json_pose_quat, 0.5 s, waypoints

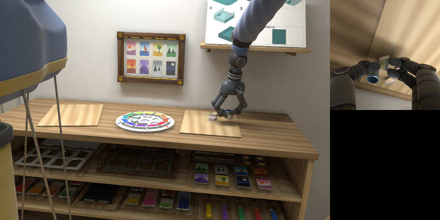R 702 -682 842, 21 7 -98, -33 94 0, 17, tips 0 -23 159, 15 17 160, -15 16 160. Base. Camera -689 -570 1263, 95 12 -29, 13 -99 3
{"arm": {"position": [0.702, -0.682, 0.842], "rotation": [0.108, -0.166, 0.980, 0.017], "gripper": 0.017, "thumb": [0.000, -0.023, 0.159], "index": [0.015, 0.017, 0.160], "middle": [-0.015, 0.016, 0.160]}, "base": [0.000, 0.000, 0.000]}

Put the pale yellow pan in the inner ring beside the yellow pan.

{"arm": {"position": [0.693, -0.565, 0.851], "rotation": [0.107, 0.138, 0.985, -0.011], "gripper": 0.002, "thumb": [0.000, -0.016, 0.155], "index": [0.015, 0.013, 0.159], "middle": [-0.015, 0.012, 0.158]}}
